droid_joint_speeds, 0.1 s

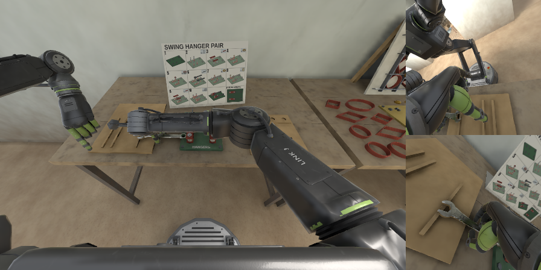R joints 81 -15 -93 72 44 -87 91, 479 188 -2, 1 -1 -100, 100 -2 1, 11, tips 17 28 107, 17 64 108, 6 43 71, -10 40 63, -21 40 57. L joints 116 56 -126 74 130 -110 -141, 407 401 96, 1 0 -100, 91 41 0, 71, tips 16 12 123, 15 -106 124, 6 -44 74, -10 -40 66, -21 -39 60. Torso joints 330. Base. Head 0 50. Camera 100 4 465, 64 0 -77, 0 -100 0

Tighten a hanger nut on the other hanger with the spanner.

[0.00, 0.00, 0.00, 0.00, 0.00, 0.00, 0.00, 0.81, 0.005, 0.012, -0.007, 0.001, -0.010, 0.004, 0.000, 0.000, 0.000, 0.000, 0.000, 0.000, 0.000, 0.000, 0.000, 0.00, 0.00, 0.00, -0.01, 0.00, 0.00, -0.01, 0.25, 0.000, 0.000, 0.000, 0.000, 0.000, 0.000, 0.000, 0.000, 0.000, 0.000, 0.000, 0.000, 0.000, 0.000, 0.000, 0.000, 0.000, 0.000, 0.00, 0.00, 0.00]
